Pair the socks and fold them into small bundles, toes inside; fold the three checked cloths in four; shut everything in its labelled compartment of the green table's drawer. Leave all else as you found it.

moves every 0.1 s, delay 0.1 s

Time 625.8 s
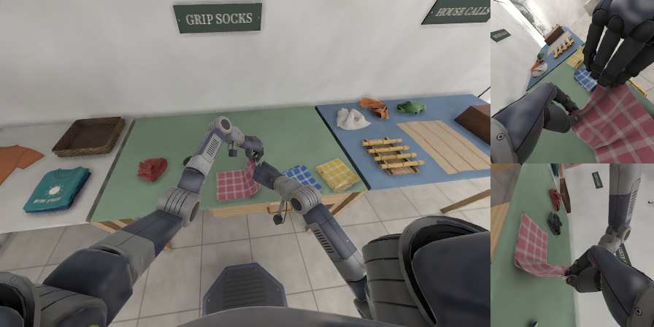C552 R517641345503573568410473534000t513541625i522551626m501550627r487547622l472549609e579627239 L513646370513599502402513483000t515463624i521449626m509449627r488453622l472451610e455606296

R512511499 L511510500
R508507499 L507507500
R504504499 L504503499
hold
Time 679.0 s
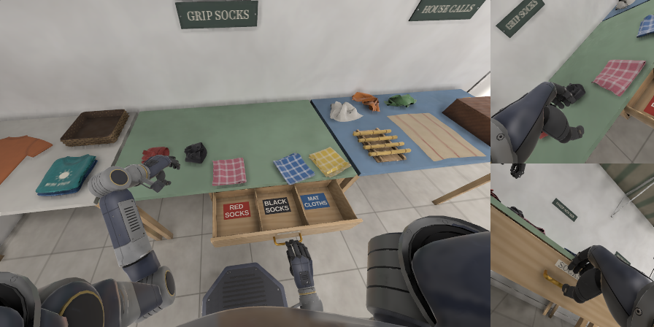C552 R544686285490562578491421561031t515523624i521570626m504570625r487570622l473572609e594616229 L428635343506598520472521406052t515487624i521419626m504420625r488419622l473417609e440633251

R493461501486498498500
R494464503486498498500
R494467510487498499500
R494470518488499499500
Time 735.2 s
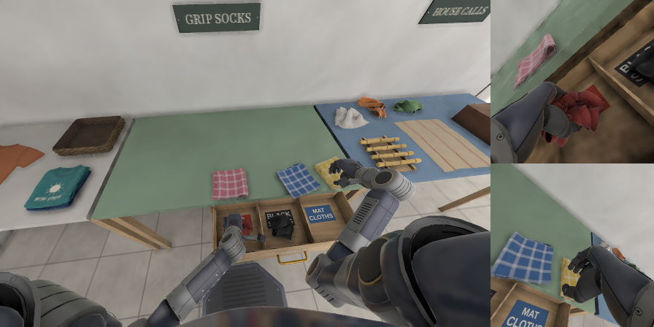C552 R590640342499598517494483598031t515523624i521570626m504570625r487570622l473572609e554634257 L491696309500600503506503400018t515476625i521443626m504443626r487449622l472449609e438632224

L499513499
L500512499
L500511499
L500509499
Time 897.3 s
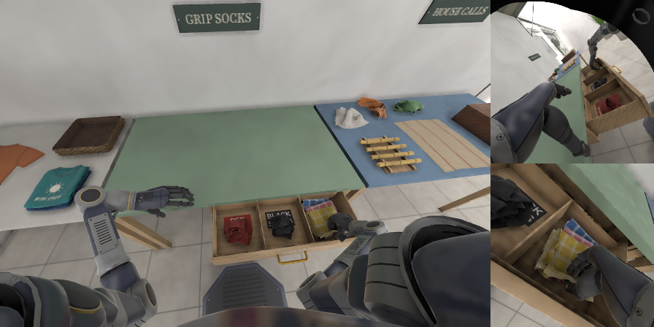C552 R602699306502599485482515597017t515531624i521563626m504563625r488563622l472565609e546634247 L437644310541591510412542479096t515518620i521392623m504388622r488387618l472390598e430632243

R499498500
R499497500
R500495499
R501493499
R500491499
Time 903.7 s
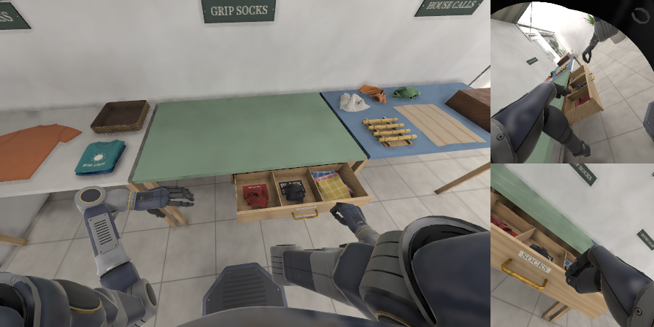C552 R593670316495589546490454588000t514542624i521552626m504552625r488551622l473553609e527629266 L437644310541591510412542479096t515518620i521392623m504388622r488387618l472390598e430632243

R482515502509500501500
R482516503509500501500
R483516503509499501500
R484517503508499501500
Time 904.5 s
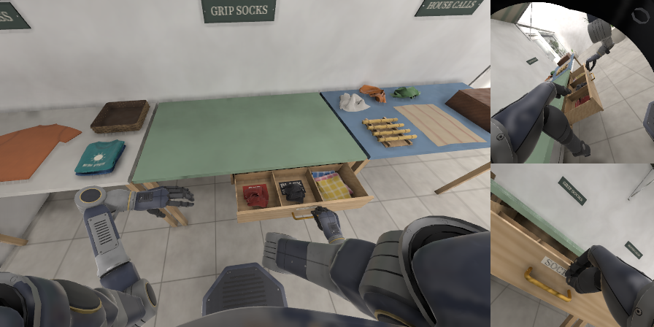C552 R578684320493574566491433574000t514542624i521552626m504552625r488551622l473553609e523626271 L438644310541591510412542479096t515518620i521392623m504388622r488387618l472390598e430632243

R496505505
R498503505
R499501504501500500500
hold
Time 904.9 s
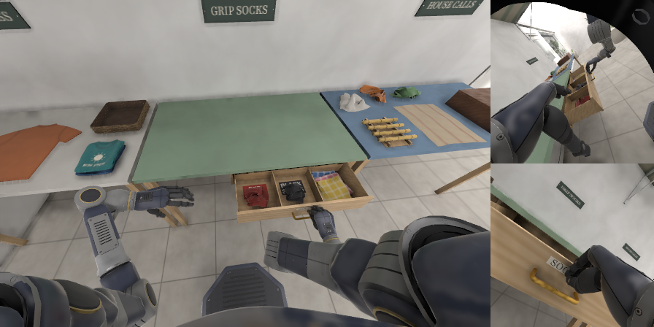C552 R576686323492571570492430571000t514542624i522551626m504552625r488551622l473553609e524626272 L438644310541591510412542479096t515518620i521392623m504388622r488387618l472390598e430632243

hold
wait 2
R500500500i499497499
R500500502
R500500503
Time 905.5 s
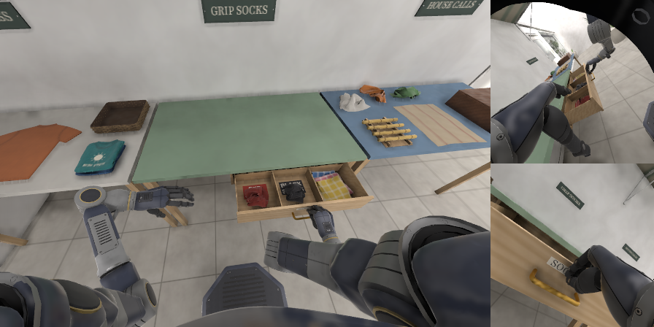C552 R575686324492571570492429570000t514542624i521551626m504552625r488551622l473553609e524626272 L437644310541591510412542479096t515518620i521392623m504388622r488387618l472390598e430632243

R500499505i500497499
R499500507t501503499
R499500509
R499500512
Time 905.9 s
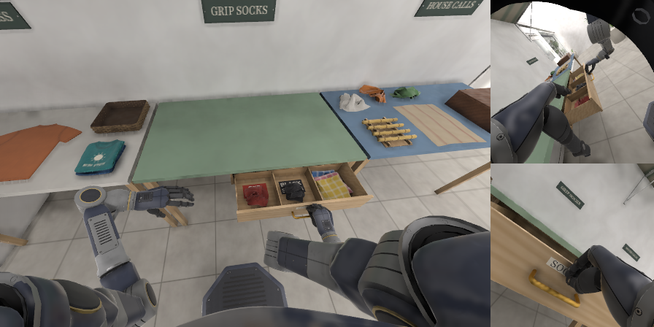C552 R575686326492571570492429570000t514542624i521551626m504550624r488551622l473553609e524626273 L438644310541591510412542479096t515518620i521392623m504388622r488387618l472390598e430632243

R498500514501500500500
R498500516m500502501
R497500519502500501500
R497500521
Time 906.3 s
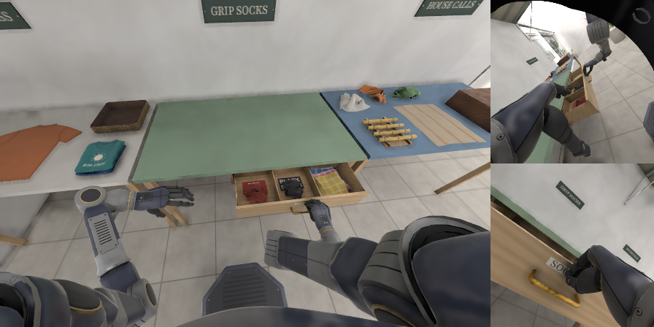C552 R575686332492570571492428569000t514541624i522551626m504549624r488551622l473553609e524626274 L438644310541591510412542479096t515518620i521392623m504388622r488387618l472390598e430632243

R497500521
R497500522501500500500
R497500523
R497500523501500500500t501504499
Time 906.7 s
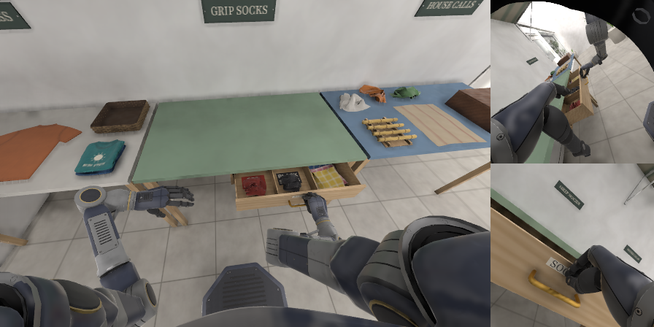C552 R573687342492568572493427568000t514541624i522551626m504550624r488551622l473553609e525625275 L437644310541591510412542479096t515518620i521392623m504388622r488387618l472390598e430632243

R497500522502500500500
R497499521
R497499520
R497499521501500500500
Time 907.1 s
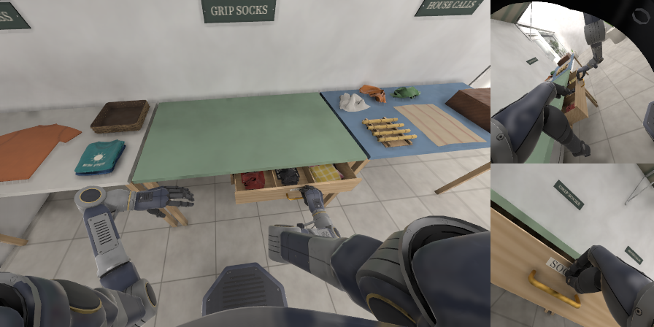C552 R572686352492567574493426567000t514542624i522551626m504549624r488551622l473553609e527625277 L437644310541591510412542479096t515518620i521392623m504388622r488387618l472390598e430632243

R497499521
R497500522501500500500
R497500522
R497499522501500500500
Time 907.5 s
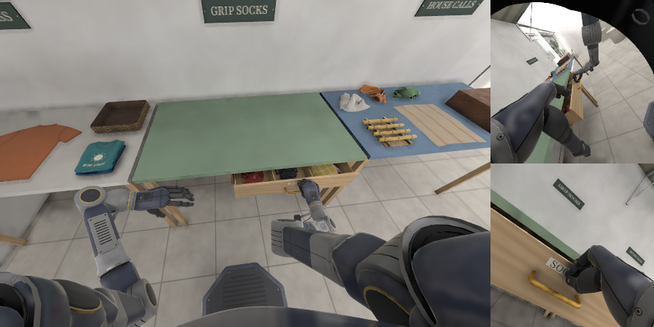C552 R571687361491566574493425566000t514542624i522551626m504549624r488551622l473553609e529624281 L437644310541591510412542479096t515518620i521392623m504388622r488387618l472390598e430632243

R497499521t501503499
R498500519501499500500
R498500518
R498499515501500500500
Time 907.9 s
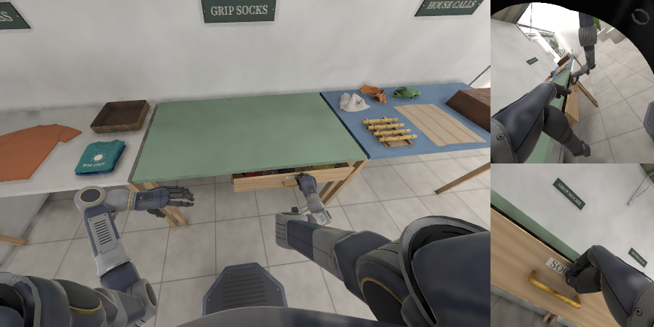C552 R570687370491565575492424565000t514541624i522551626m504549624r488551622l473553609e532623286 L437644310541591510412542479096t515518620i521392623m504388622r488387618l472390598e430632243

R498499513t501504499
R499499511501500500500
R499499509
R499499508
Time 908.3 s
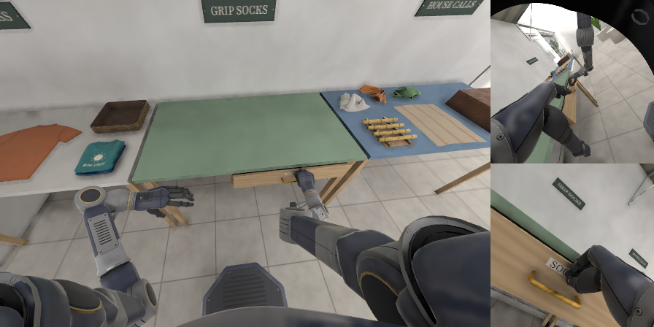C552 R569686376491564576492423564000t514542624i522551626m504549624r488551622l473553609e536622289 L437644310541591510412542479096t515518620i521392623m504388622r488387618l472390598e430632243

R499499507t501503499
R499500506
R499500504
R500499503
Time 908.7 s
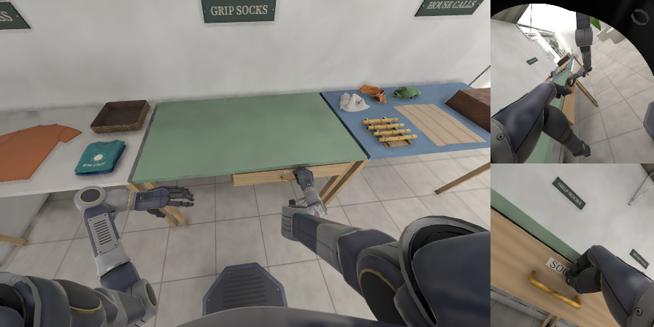C552 R569687379491564576492423564000t514541624i522551626m504550624r488551622l473553609e537621290 L437644310541591510412542479096t515518620i521392623m504388622r488387618l472390598e430632243

hold
hold
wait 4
R499500501
R499500503501500500500
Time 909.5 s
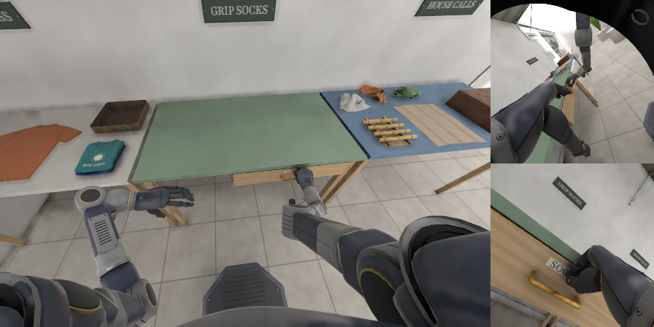C552 R569686379491564576492423564000t514541624i522551626m504549624r488551622l473553609e538621291 L437644310541591510412542479096t515518620i521392623m504388622r488387618l472390598e430632243

R499500504
R500499503501500500500
hold
hold
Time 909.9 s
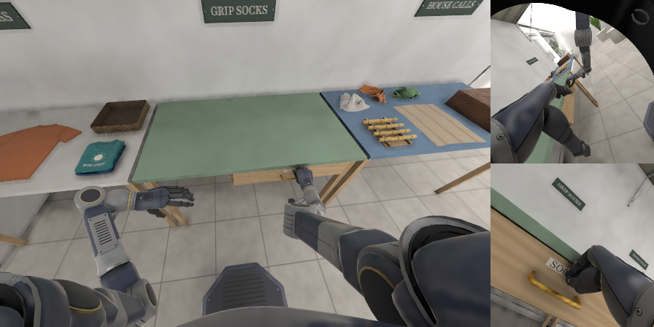C552 R569686381491563577492422562000t514541624i521550626m504548624r488551622l473553609e539621292 L437644310541591510412542479096t515518620i521392623m504388622r488387618l472390598e430632243

R500499498
R501498492499500500500
R502496486498500500500
R504494481497500500500
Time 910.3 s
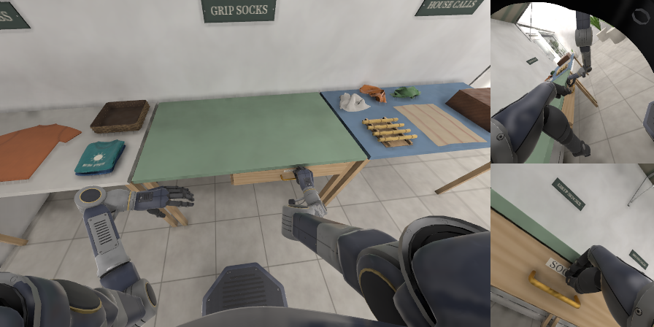C552 R569686378491564577492423563000t514541624i522551626m504551625r488551622l473553609e538621290 L437644310541591510412542478096t515518620i521392623m504388622r488387618l472390598e430632243

R505494479497500500500
R505493479497500500500
R505492480497500499500e486500491
R505492482496500499500
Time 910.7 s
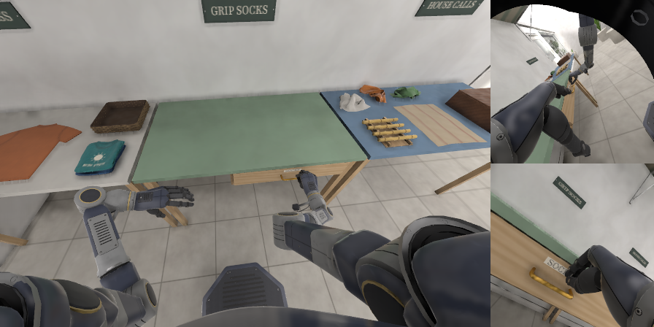C552 R571683370491567574492426567000t514541624i522551626m504551625r488551622l473553609e531622285 L438644310541591510412542479096t515518620i521392623m504388622r488387618l472390598e430632243

R505494486496500500500
R504495489
R502497494499500500500
hold
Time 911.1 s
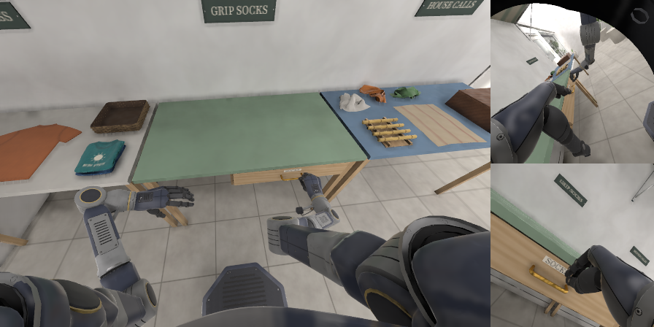C552 R573681364492570571492429570000t514541624i522551626m504551625r488551622l473553609e526623282 L438644310541591510412542479096t515518620i521392623m504388622r488387618l472390598e430632243

hold
R501498497499500500500t501502499i500499499r500501500l500501500
R502495494498500500500t500489502i501512503m500513503r499512503l497512502
R503494491498500500500t500466503i503535503m500537504r499536504l496534501
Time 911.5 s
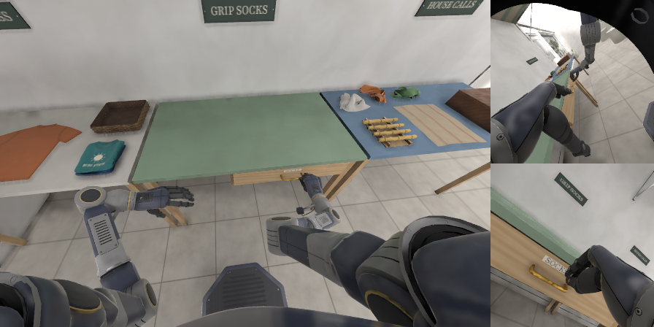C552 R573681363492572569492430571000t514541624i522551626m504552625r487551622l472554609e526623282 L438644310541591510412542479096t515518620i521392623m504388622r488387618l472390598e430632243

R505492489497500500500t501453500i501549499m500548501r499549500l498542496
R506491488496500499500t501458497i498536497r501538498l500532493
R505491488496500499500i497522496l503518492
R505491488496500500500i498511497m500509498r501509497l503510495
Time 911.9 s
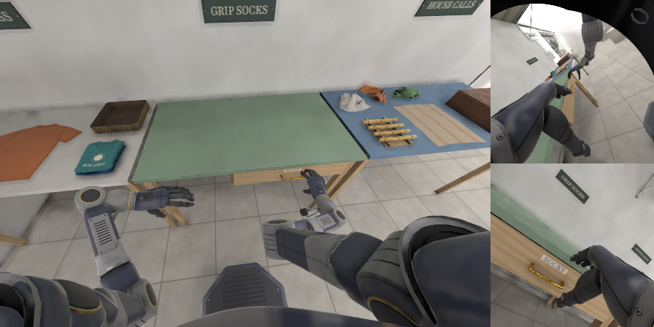C552 R575677359493575566491434575091t515493625i522598627m504600627r487601624l470596607e523623280 L438644310541591510412542479096t515518620i521392623m504388622r488387618l472390598e430632243

R505491489496500500500
R505491489497500500500i500503499
R505491489497500499500
R506491489496500499500
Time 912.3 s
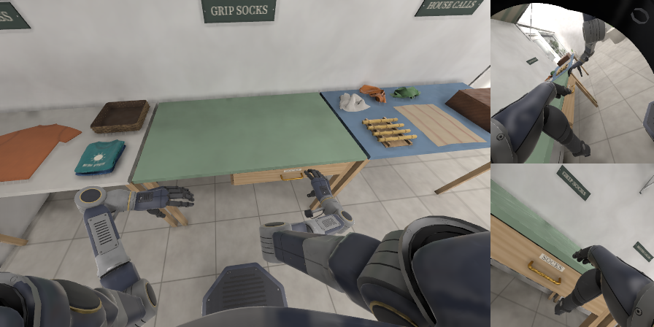C552 R577674354493579561491438578096t515488623i521606624m504606626r487607621l472604603e521623278 L438644310541591510412542479096t515518620i521392623m504388622r488387618l472390598e430632243

R506490489496500500500
R506490489496500500500
R506490490496500500500
R506490490496500499500
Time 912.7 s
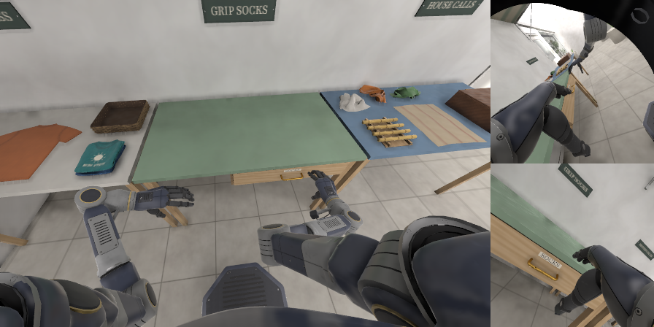C552 R580670349494582556491443582096t515488623i521606624m504606626r487607621l472604602e520623277 L438644310541591510412542479096t515518620i521392623m504388622r488387618l472390598e430632243

R506489490496500499500
R506489491496500500500
R506490491496499500500
R507490490497500500500
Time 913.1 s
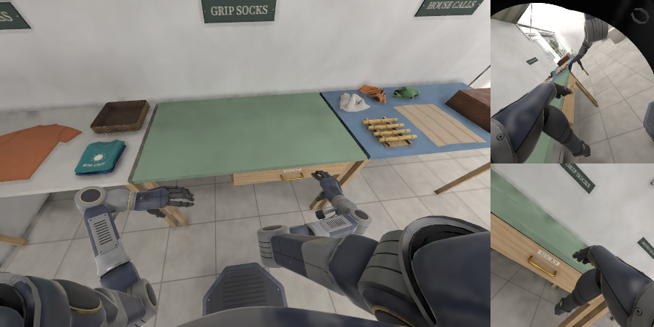C552 R582665345494586551490449585096t515488623i521606624m504606626r487607621l472604602e520623276 L438644310541591510412542479096t515518620i521392623m504388622r488387618l472390598e430632243

R507489491497500500500e502500502
R506489491496500499500
R506490492496500499500
R505492493497500500500
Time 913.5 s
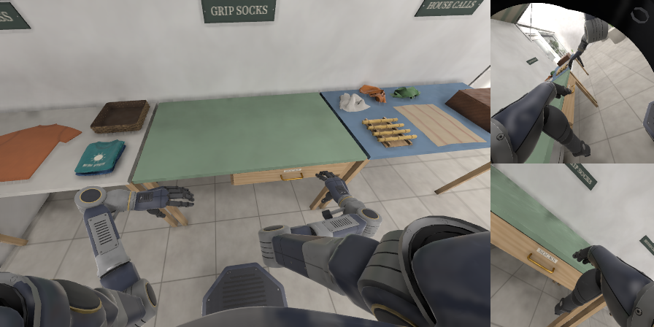C552 R585661341495589546490454588096t515488623i521606624m504606626r487607621l472604602e521623276 L437644310541591510412542479096t515518620i521392623m504388622r488387618l472390598e430632243

R504493495498500500500
R503496497
hold
hold
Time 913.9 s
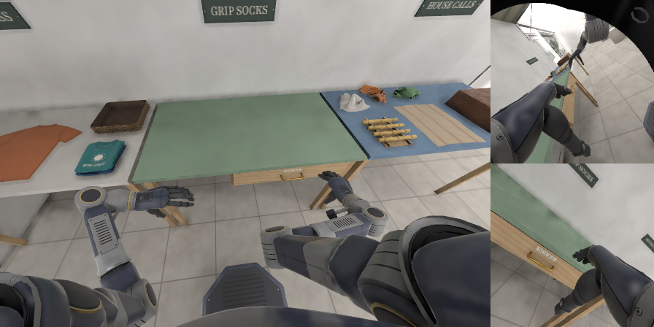C552 R586659339495590543490456589096t515488623i521606624m504606626r487607621l472604602e522624275 L437644310541591510412542479096t515518620i521392623m504388622r488387618l472390598e430632243

hold
hold
hold
hold
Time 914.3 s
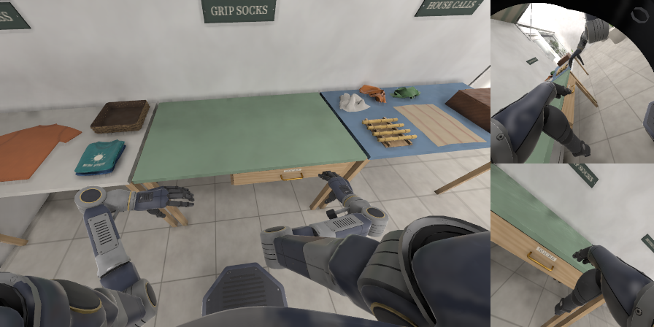C552 R586659339495590544490456589096t515488623i521606624m504606626r487607621l472604602e522624275 L438644310541591510412542479096t515518620i521392623m504388622r488387618l472390598e430632243

hold
hold
hold
hold
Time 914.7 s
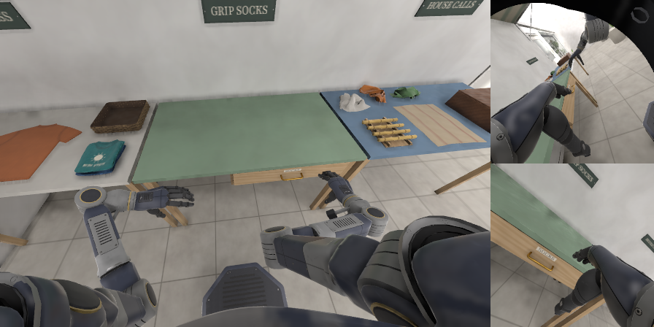C552 R586659339495590544490456589096t515488623i521606624m504606626r487607621l472604602e522624275 L437644310541591510412542479096t515518620i521392623m504388622r488387618l472390598e430632243

done
